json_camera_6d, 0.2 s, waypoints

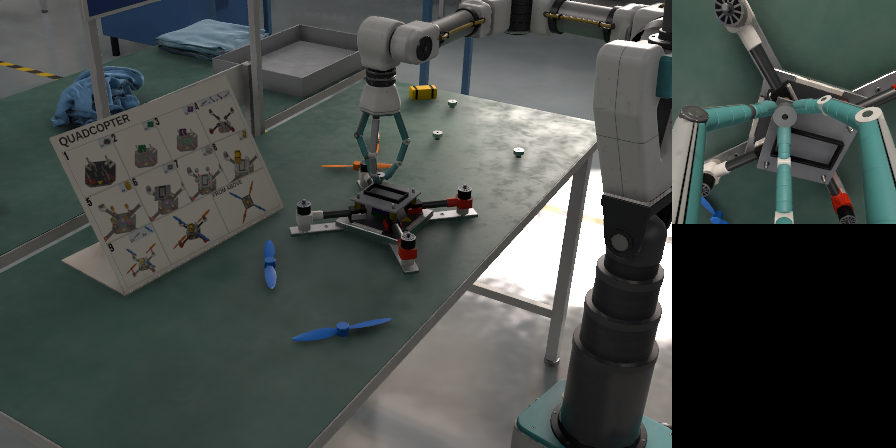R 89 -102 1686, 1 87 49, 69 35 -63, 18, tips 0 -15 199, 14 8 199, -13 8 199. Base. Camera 817, 0 -87 -49
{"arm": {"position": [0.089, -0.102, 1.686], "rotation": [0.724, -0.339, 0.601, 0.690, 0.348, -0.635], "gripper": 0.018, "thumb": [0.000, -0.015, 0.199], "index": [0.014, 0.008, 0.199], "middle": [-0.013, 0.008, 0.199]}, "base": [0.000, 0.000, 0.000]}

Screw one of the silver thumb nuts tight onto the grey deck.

{"arm": {"position": [0.091, -0.102, 1.687], "rotation": [0.909, -0.206, 0.362, 0.417, 0.438, -0.796], "gripper": 0.003, "thumb": [0.000, -0.001, 0.194], "index": [-0.003, -0.002, 0.192], "middle": [0.003, -0.002, 0.192]}, "base": [0.000, 0.000, 0.000]}
